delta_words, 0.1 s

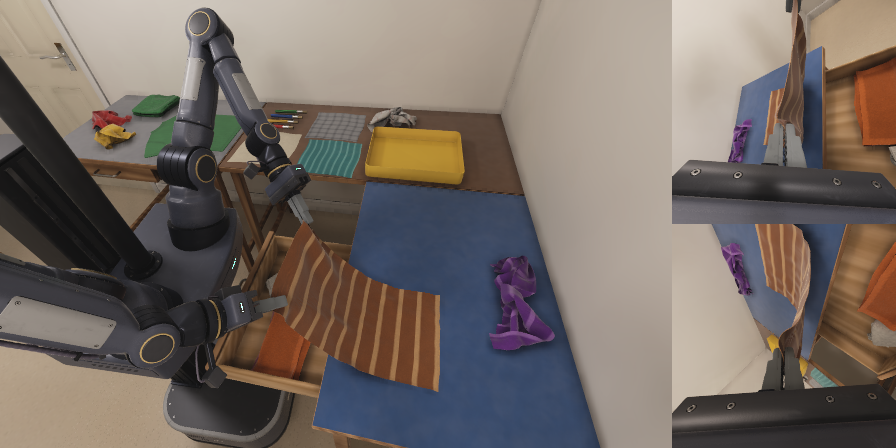R -135 539 313, 67 53 52, -68 72 14, 2. L -96 534 529, 46 57 -69, -68 72 14, 2. Base. Camera 1589, -3 72 69, 100 5 0

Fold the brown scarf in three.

R left 9 down 5 away 3 tipaway 0 close 2 L left 9 down 5 away 2 tipaway 0 open 2
